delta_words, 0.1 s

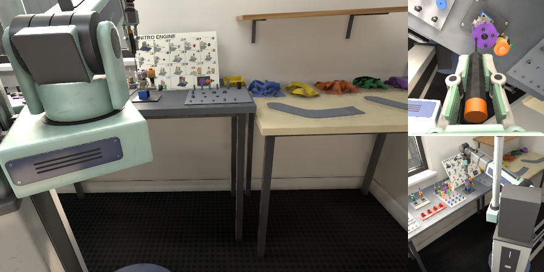R -301 79 1042, 0 100 0, 82 0 57, 17. Base. Camera 1161, -2 44 90, 100 5 0

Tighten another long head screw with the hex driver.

R up 3 cw 11 close 17
